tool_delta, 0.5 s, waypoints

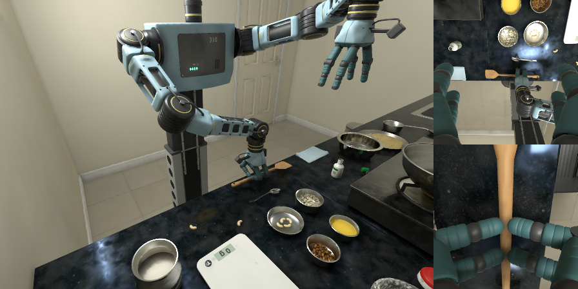R 149 550 704, 3 100 -6, -51 7 86, 2, tips 19 -9 107, 19 9 107, -19 9 107, -19 -9 107. L 329 125 572, 0 100 0, -84 0 -55, 112, tips 19 66 131, 19 -66 131, -19 -66 131, -19 66 131. Camera 567, 0 48 88, 100 1 0

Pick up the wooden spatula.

R602549471495508537498t500509493i500486489m500486488r500512490 L500501500500500500500
